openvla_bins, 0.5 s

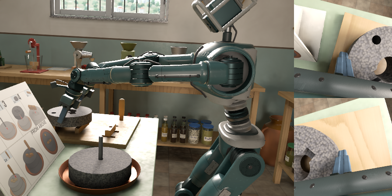R -349 43 1431, -44 85 27, 12 -25 96, 0. L -367 93 1220, -44 88 20, 6 -19 98, 0. Base. Camera 473, 5 -97 -22

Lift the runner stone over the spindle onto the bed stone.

153 84 116 128 128 128 0 154 82 118 128 128 128 0 128 128 128
